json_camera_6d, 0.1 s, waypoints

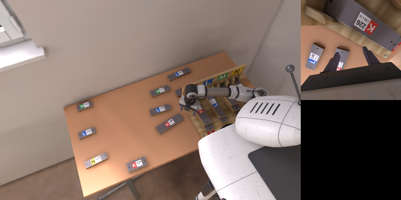R 237 70 1412, 6 53 85, 90 34 -27, 70. Base. Camera 1322, -5 -54 -84
{"arm": {"position": [0.237, 0.070, 1.412], "rotation": [0.430, -0.777, 0.461, 0.901, 0.338, -0.271], "gripper": 0.070}, "base": [0.000, 0.000, 0.000]}

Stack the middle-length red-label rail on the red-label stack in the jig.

{"arm": {"position": [0.172, 0.098, 1.402], "rotation": [0.671, -0.645, 0.367, 0.740, 0.548, -0.390], "gripper": 0.070}, "base": [0.000, 0.000, 0.000]}
